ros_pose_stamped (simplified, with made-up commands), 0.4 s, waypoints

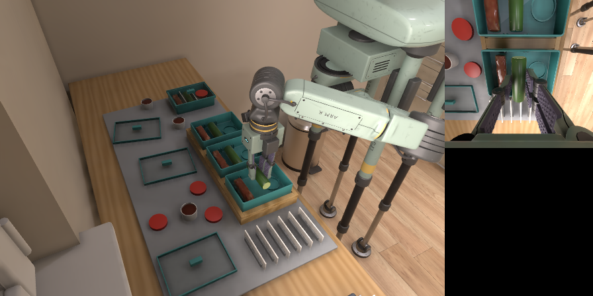R 570 159 110, 1 0 -100, -100 0 -1, 25. Base. Camera 897 640 715, -31 -67 -67, -90 43 0
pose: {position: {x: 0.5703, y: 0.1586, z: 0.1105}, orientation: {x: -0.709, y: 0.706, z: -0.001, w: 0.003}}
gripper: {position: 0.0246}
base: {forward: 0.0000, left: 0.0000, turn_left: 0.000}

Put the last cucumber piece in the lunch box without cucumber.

pose: {position: {x: 0.5706, y: 0.1598, z: 0.1021}, orientation: {x: -0.709, y: 0.705, z: 0.000, w: 0.001}}
gripper: {position: 0.0220}
